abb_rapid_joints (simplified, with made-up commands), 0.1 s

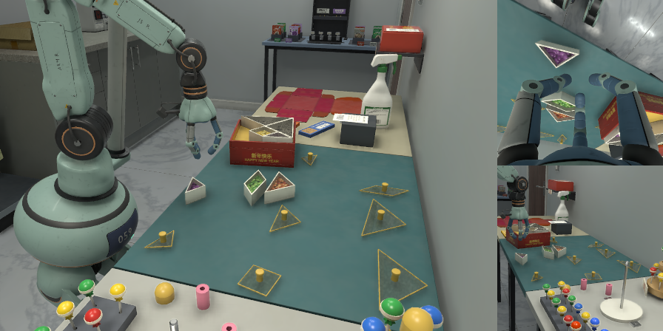R joints -21 -17 135 -5 50 -62, 247 94 115, 4 1 -100, 7 100 2, 32, tips 0 -24 147, 21 12 147, -21 12 147. Torso joints 167. Base. Camera 653 -774 537, -27 86 -44, 95 30 0
MoveAbsJ [-21.5,-17.2,134.5,-5.5,50.1,-61.7], v10, fine, tool0;
g_MoveTo 31.6;
Set_thumb [0.0,-23.7,146.6];
Set_index [20.7,12.2,146.9];
Set_middle [-20.5,11.7,146.6];
Set_torso [166.9];
Set_base [0.0,0.0,0.0];

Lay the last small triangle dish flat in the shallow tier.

MoveAbsJ [-11.9,-17.5,140.7,-2.8,44.2,-62.5], v400, fine, tool0;
g_MoveTo 31.7;
Set_thumb [0.0,-23.8,146.6];
Set_index [20.4,12.5,147.0];
Set_middle [-20.3,11.8,146.6];
Set_base [0.2,0.0,0.0];
